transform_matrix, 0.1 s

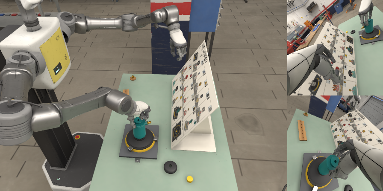R 578 -247 150, -1 -1 -100, 56 83 -2, 51, tips 13 17 134, 27 84 136, 7 83 135, -11 45 61. L 730 139 254, 0 0 -100, -54 84 0, 15, tips 16 -29 122, 18 -72 124, 7 -47 80, -11 -44 71. Base. Camera 729 -917 910, -13 74 -66, 99 14 -4
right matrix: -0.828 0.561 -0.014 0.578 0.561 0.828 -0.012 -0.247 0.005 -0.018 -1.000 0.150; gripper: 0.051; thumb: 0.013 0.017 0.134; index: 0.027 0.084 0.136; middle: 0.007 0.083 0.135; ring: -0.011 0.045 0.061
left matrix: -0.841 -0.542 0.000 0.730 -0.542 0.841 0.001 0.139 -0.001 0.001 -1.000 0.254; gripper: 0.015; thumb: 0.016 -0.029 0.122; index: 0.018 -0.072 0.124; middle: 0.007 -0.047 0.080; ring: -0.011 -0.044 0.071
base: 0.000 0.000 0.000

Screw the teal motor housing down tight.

right matrix: -0.579 0.816 -0.008 0.578 0.816 0.579 0.000 -0.246 0.005 -0.006 -1.000 0.149; gripper: 0.036; thumb: 0.014 0.035 0.131; index: 0.025 0.074 0.134; middle: 0.007 0.074 0.133; ring: -0.011 0.045 0.060
left matrix: -0.841 -0.542 0.000 0.731 -0.542 0.841 0.000 0.138 0.000 0.000 -1.000 0.254; gripper: 0.014
